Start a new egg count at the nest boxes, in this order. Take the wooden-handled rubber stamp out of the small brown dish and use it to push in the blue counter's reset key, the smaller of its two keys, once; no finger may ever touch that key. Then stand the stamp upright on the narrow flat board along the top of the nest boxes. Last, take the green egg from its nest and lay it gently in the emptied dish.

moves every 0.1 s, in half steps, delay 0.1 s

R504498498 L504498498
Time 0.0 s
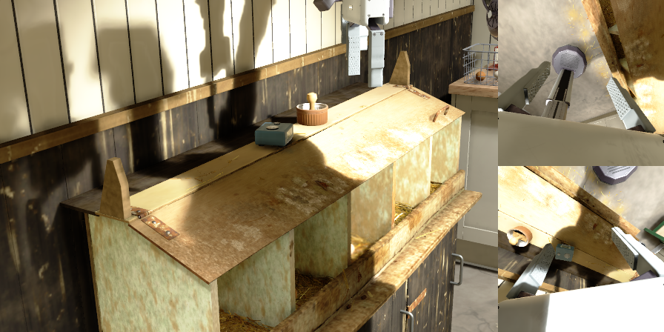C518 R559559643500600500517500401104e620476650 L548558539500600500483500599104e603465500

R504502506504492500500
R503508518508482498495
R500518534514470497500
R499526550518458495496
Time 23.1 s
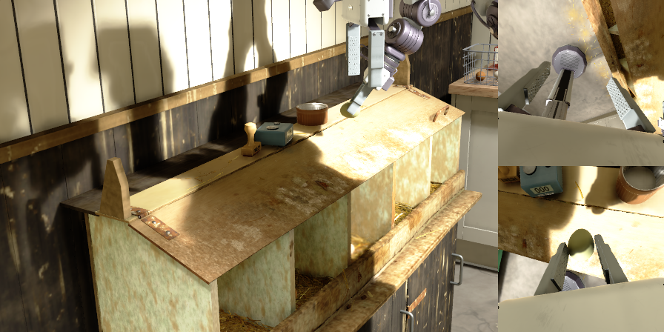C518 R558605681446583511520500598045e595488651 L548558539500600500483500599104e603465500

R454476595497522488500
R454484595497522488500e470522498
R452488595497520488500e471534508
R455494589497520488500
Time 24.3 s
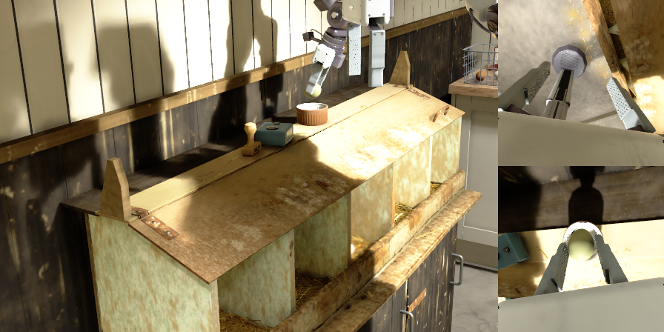C518 R540602716463591518544501590045e589499655 L548558539500600500483500599104e603464500

hold
R502500498
hold
hold
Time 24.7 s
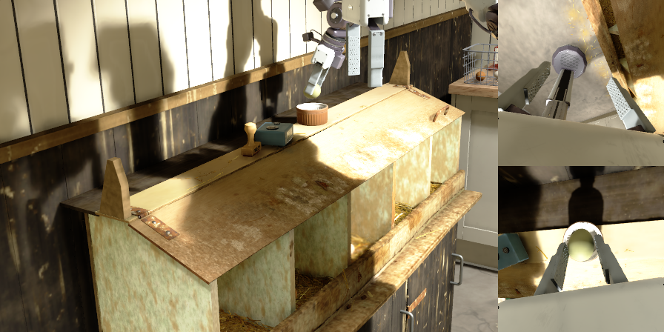C518 R540603716463591518544501590045e589500655 L548558539500600500483500599104e603464500

hold
R502516498
R500536500
R500548502
R500548500
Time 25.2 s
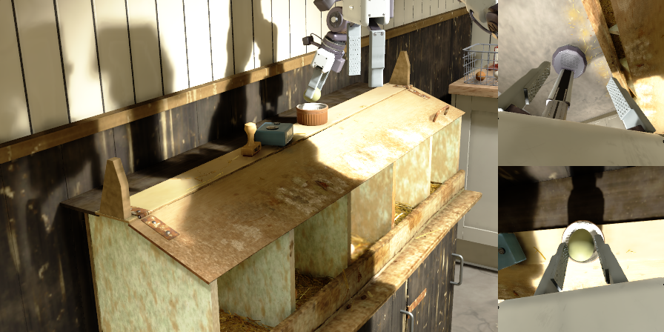C518 R539608716463591518544500590045e588504657 L548558539500600500483500599104e603464500

R500542498500500500500
R500530498
R502514496
R504502496
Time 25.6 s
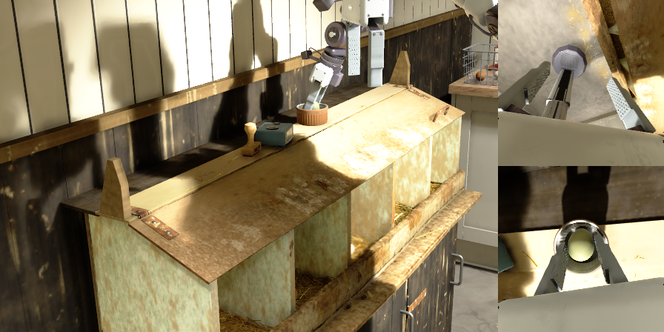C518 R539616717463591517544501590045e587510659 L548558539500600500483500599104e603464500

hold
hold
hold
hold
hold
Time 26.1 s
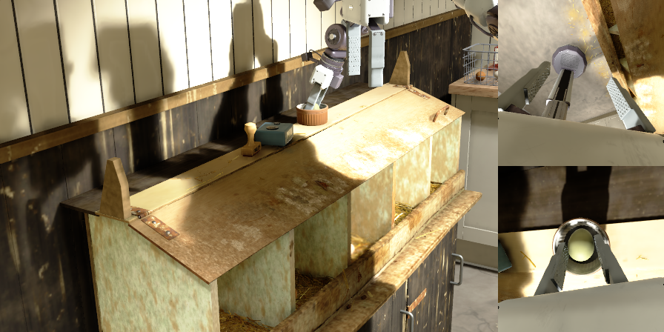C518 R539616717463591518544501590045e587510659 L548558539500600500483500599104e603464500

hold
R502494496
hold
hold
hold
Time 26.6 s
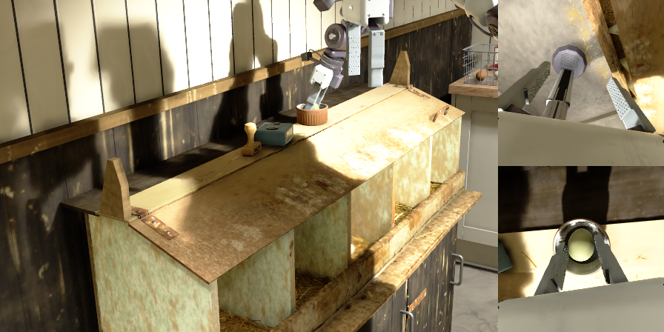C518 R538616716463591518544501590045e587509659 L548558539500600500483500599104e603464500

R504498498
R504502498e494512500
R504502498e492514500
R502502498
R502502496
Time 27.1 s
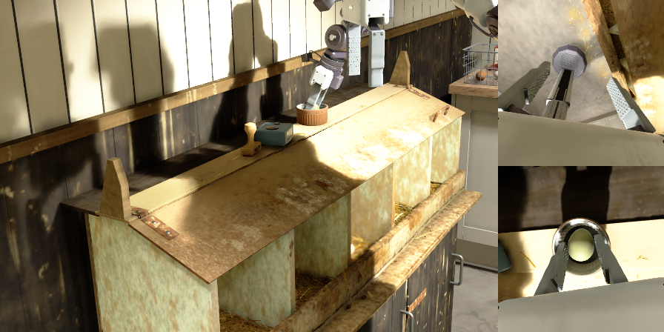C518 R539617717463591517544501590045e586510658 L548558539500600500483500599104e603465500

R504504496
R504502498
R504496498
hold
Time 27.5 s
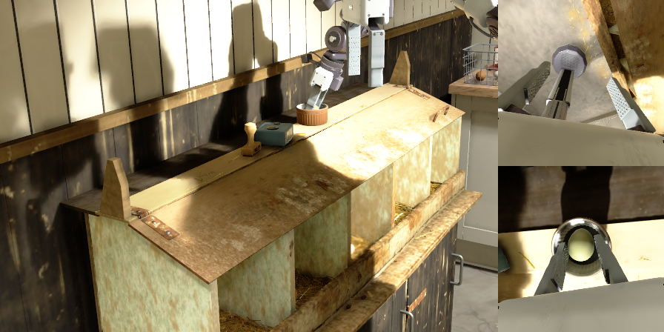C518 R538618716463591518544500590045e586511659 L548558539500600500483500599104e603464500

hold
hold
hold
hold
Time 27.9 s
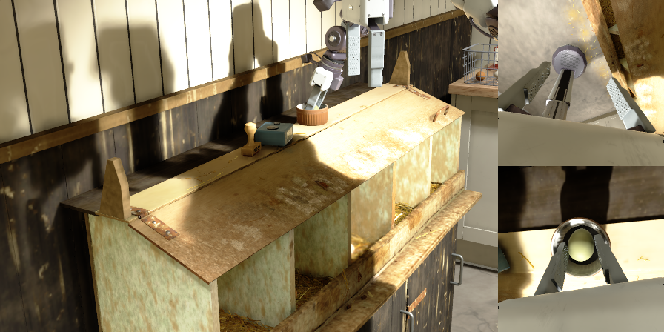C518 R539618717463591517544501590045e586511659 L548558539500600500483500599104e603465500

R502496496500500500505
hold
hold
R504498498
R504496498
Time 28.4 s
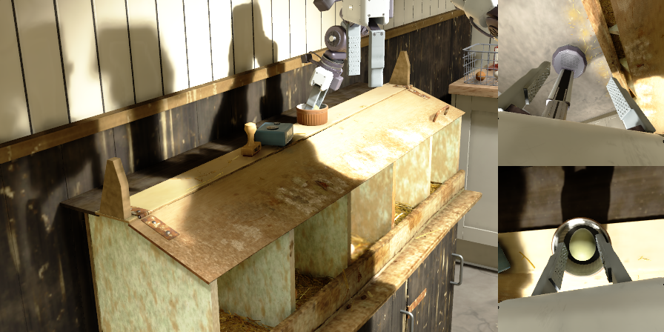C518 R539617716463591517544501590050e586511658 L548558539500600500483500599104e603465500

R508480496
R510460495
R514446493
R519442489502500502508
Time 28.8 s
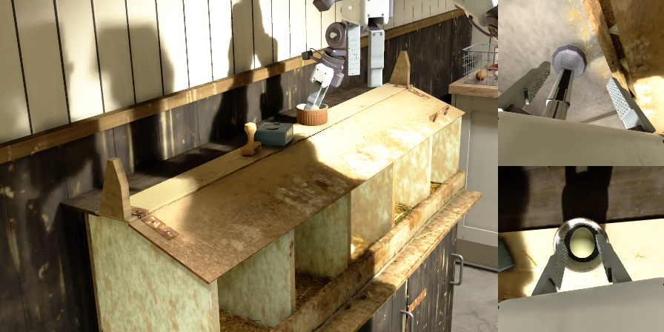C518 R540613716463591517544501590050e587505657 L548558539500600500483500599104e603465500

R529438484504500508500
R541434478507500514516
R554432475511498519500e531438480
R556434473511498521506
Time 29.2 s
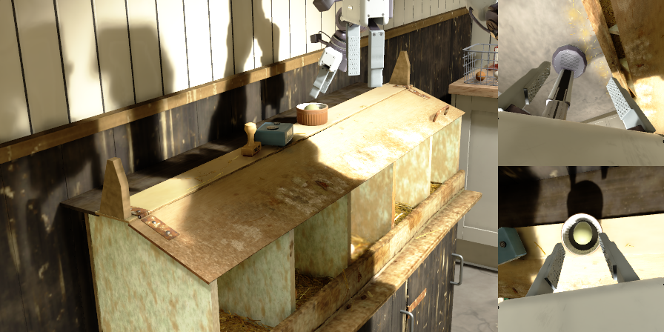C518 R546600713457588521544500590066e593492652 L548558539500600500483500599104e603465500

R545448479509498517500
R531464486505498512500
R516484493
R506494496500500502500
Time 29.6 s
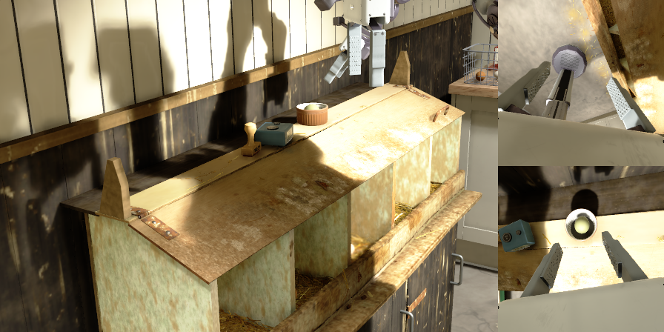C518 R554590709447581525543500590070e599485651 L548558539500600500483500599104e603465500

hold
hold
hold
hold
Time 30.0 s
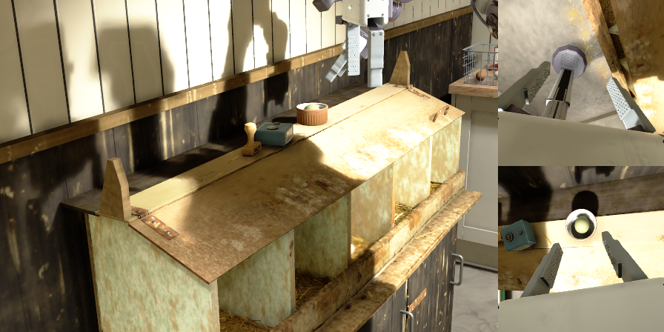C518 R554590709447581525543500590070e599484650 L548558539500600500483500599104e603465500

hold
R502498498
hold
hold
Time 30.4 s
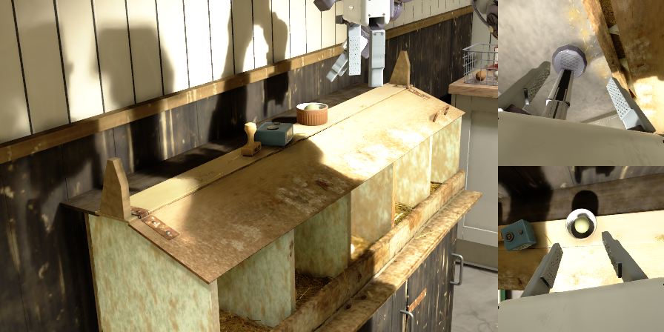C518 R554590709447581525543500590070e599485650 L548558539500600500483500599104e603465500

hold
hold
hold
hold
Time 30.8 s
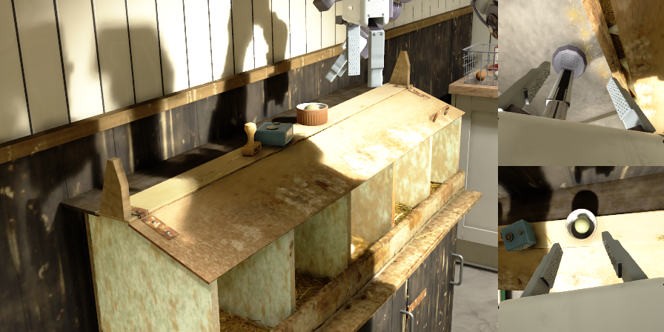C518 R554590709447581525543500590070e599485650 L548558539500600500483500599104e603465500

hold
hold
hold
hold
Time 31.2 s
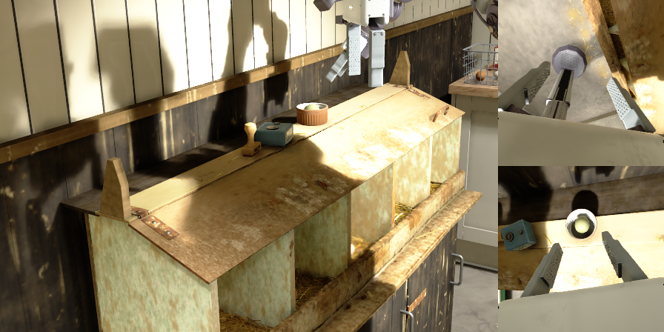C518 R554590709447581525543500590070e599485650 L548558539500600500483500599104e603465500

done
